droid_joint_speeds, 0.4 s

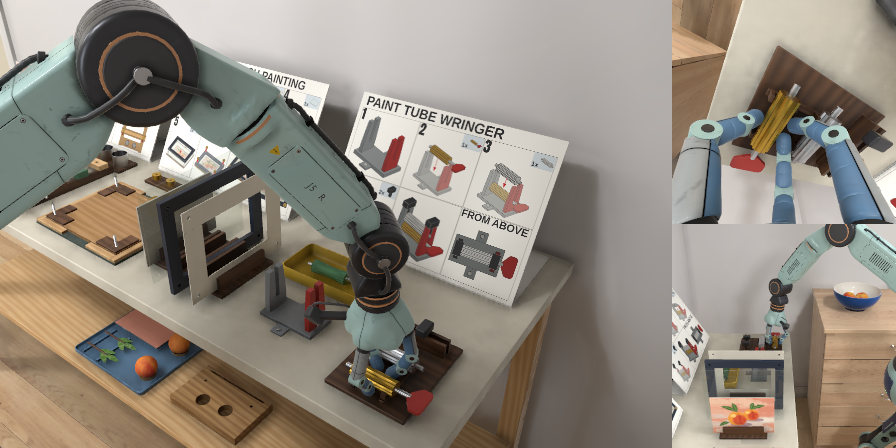R joints 18 45 90 12 32 -41, 547 -165 33, 14 3 -99, 96 24 15, 24, tips 0 -35 147, 11 7 146, -11 6 146. Torso joints 281. Base. Camera 63 -639 697, 55 66 -52, 77 -64 0

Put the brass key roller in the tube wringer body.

[0.00, 0.00, 0.00, 0.00, 0.00, 0.00, 0.91, 0.000, 0.000, 0.000, -0.014, -0.009, 0.001, 0.013, -0.008, 0.000, 0.000, 0.000, 0.000, 0.000]
